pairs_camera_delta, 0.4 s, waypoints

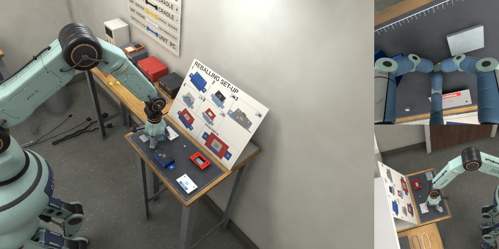R -140 82 1224, -6 70 71, 15 -70 70, 14, tips 0 -14 132, 13 7 132, -13 8 132. Base. Camera 939, 6 -70 -72

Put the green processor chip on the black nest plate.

position x=+0 y=-2 z=-2 rotation rx=+0.0 ry=-0.1 rz=+0.0 grip=-3 thumb thumb_x=+0 thumb_y=+1 thumb_z=+0 index index_x=-2 index_y=-1 index_z=-1 middle middle_x=+2 middle_y=-1 middle_z=+0 | base forward=+0 left=+0 turn_left=+0.0
